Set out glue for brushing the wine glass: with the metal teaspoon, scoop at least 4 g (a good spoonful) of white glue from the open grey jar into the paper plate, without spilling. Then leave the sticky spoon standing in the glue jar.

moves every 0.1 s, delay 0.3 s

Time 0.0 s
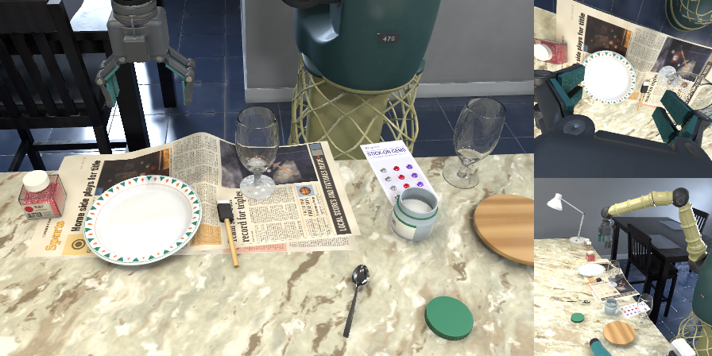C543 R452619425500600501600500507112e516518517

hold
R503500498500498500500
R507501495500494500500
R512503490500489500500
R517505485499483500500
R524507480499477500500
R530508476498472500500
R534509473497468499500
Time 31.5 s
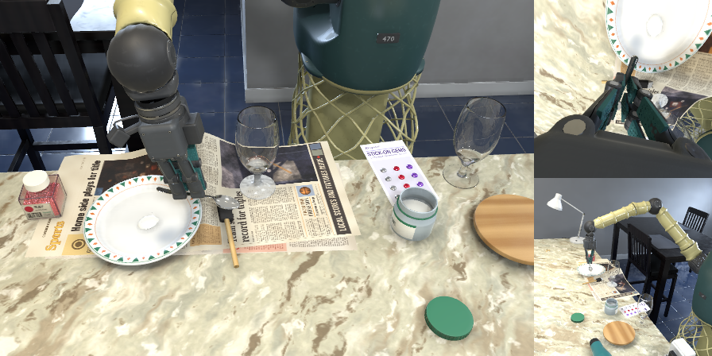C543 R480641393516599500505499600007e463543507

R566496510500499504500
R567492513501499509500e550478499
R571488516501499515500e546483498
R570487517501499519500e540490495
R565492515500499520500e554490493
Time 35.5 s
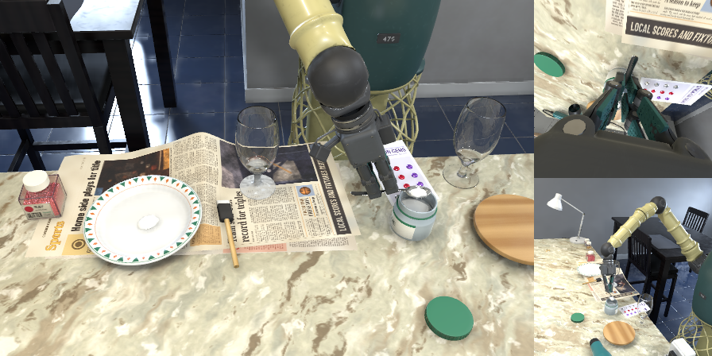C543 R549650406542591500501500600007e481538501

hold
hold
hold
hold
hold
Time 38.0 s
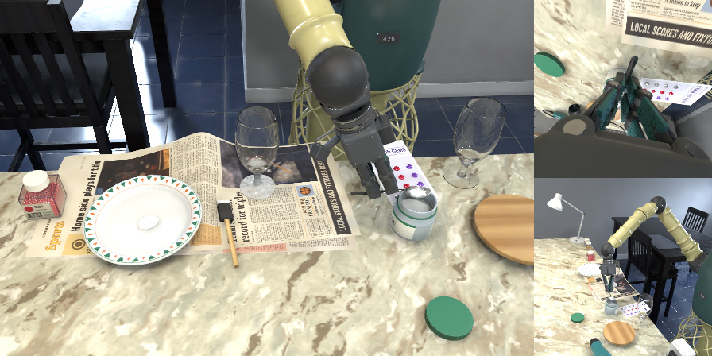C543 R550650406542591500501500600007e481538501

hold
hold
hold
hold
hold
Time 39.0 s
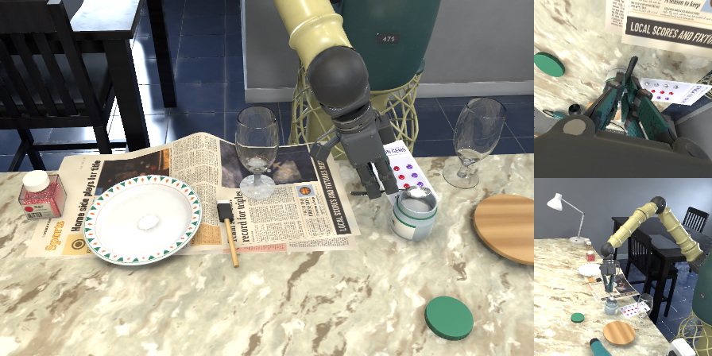C543 R550650406542591500501500600007e481538501

hold
hold
hold
hold
hold
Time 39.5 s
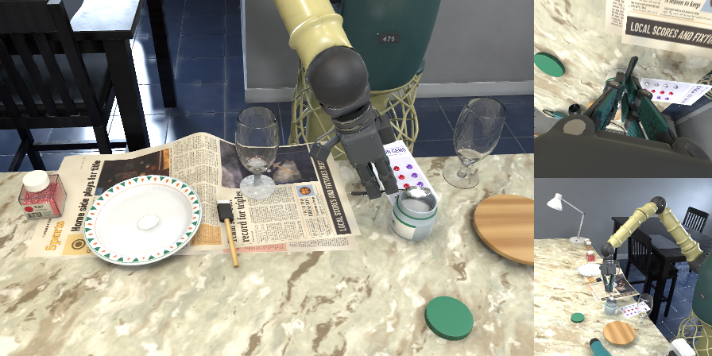C543 R550650406542591500501500600007e481538501

hold
hold
hold
hold
hold
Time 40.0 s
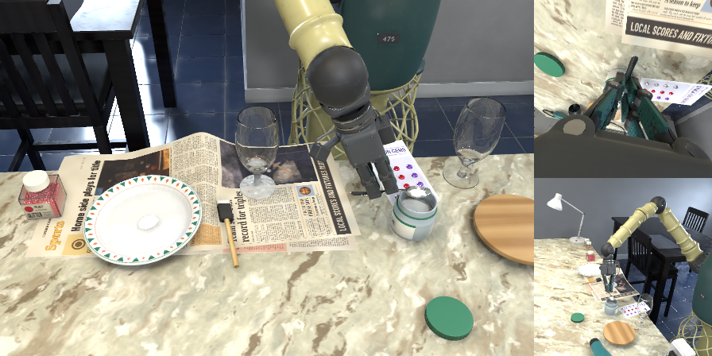C543 R550650406542591500501500600007e481538501

hold
hold
hold
hold
hold
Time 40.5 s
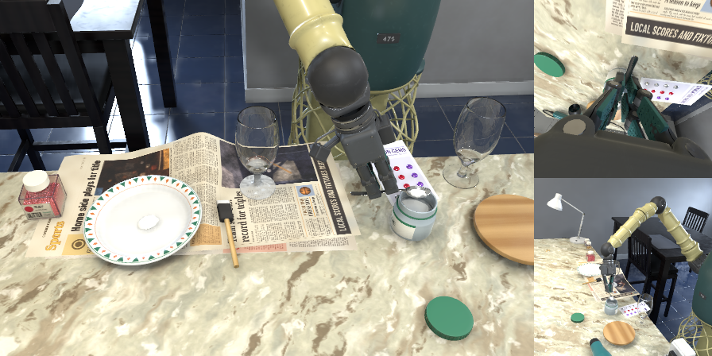C543 R550650406542591500501500600007e481538501

hold
R495499499
R488499497
R479496495
R470494493500501500500
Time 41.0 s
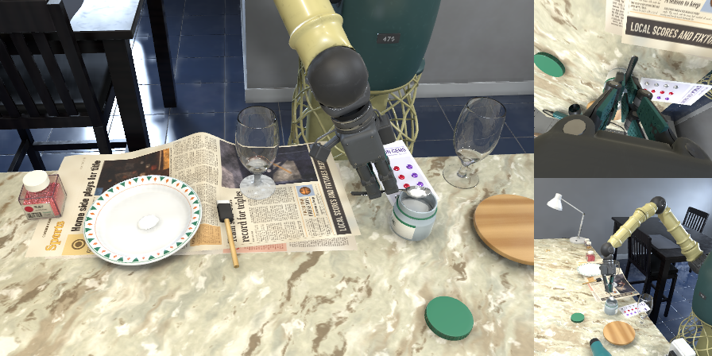C543 R549650406542591500501500600007e480538501

R460494490
R452496487
R444499486500501500500
R440500486
R437500487500501500500
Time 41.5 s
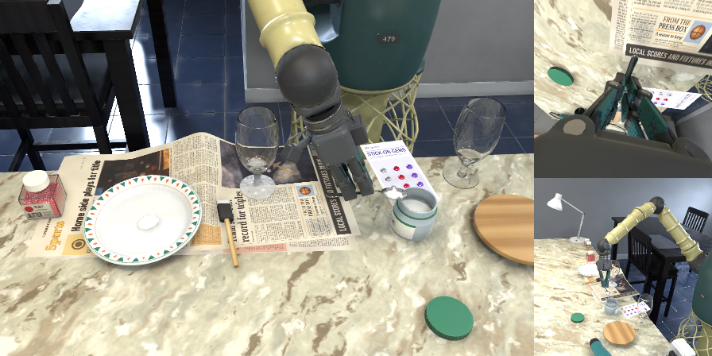C543 R530647401542591499502500600007e470542503

R437500488500501501500e478513503
R437500491500501501500e479512504
R437500495500501501500e477513506
R437500500e476513509
R435500504500501501500
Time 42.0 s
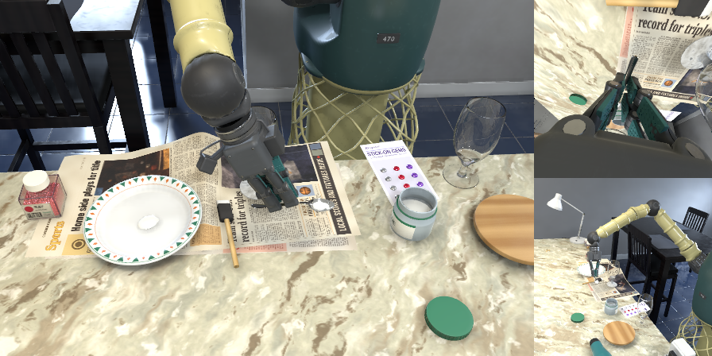C543 R499647394542591499503500600007e456550505

R437500509500502500500
R438501513
R438507516
R440514518500501501500
R443520518
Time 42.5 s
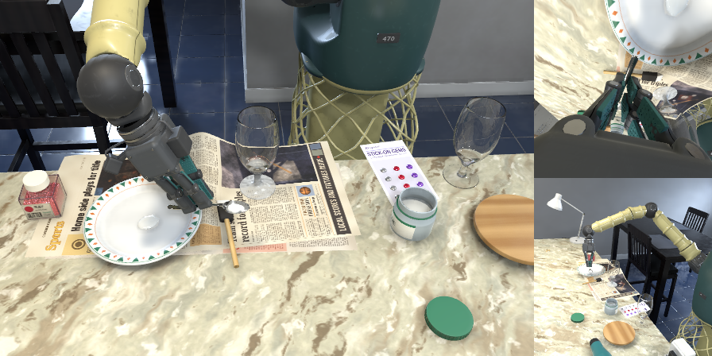C543 R461648396542591497506500600007e441557512

R449521517501501502500
R459518514501501507500
R471510511501500514500
R486498507502500523500
R499488504503500529500
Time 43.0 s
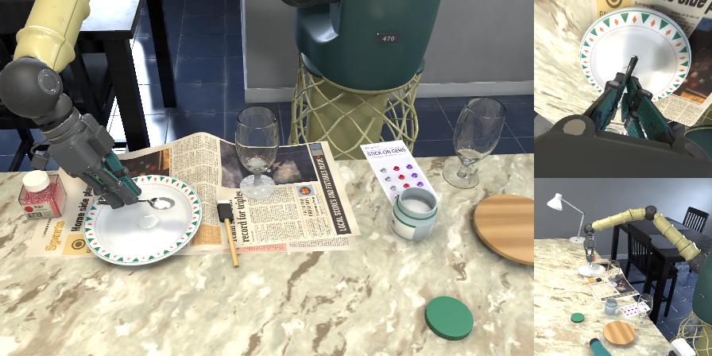C543 R433657404540591497508500600007e430565519

R512483502503500533500e548458489
R522483500502500534500e545468488
R525484498502500531500e551473482
R524488497502500528500e561476475
R519493497502500524500e564481473
